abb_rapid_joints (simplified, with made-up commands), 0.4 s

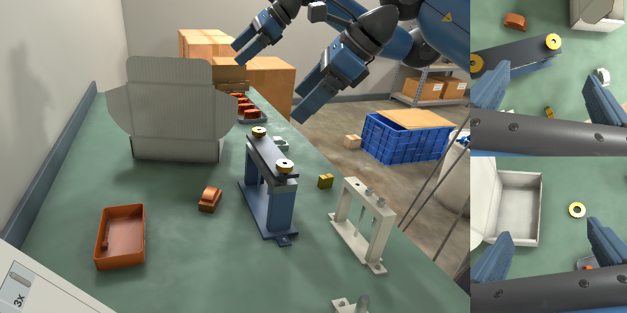R joints 11 6 112 4 -72 161, 608 -298 252, 72 -6 -69, 8 -98 17, 94. L joints -26 1 118 0 -84 -167, 500 9 221, 51 -25 -82, -26 -96 13, 94. Torso joints 830. Base. Camera 646 540 399, -4 -87 -49, -100 3 3
T_ROB_R: MoveAbsJ [10.5,6.3,112.2,4.1,-72.5,161.1], v10, fine, tool0;
T_ROB_R: g_MoveTo 94.0;
T_ROB_L: MoveAbsJ [-26.3,1.4,117.7,-0.1,-84.4,-166.8], v10, fine, tool0;
T_ROB_L: g_MoveTo 94.0;
Set_torso [830.3];
Set_base [0.0,0.0,0.0];

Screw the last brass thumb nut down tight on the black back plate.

Stop;
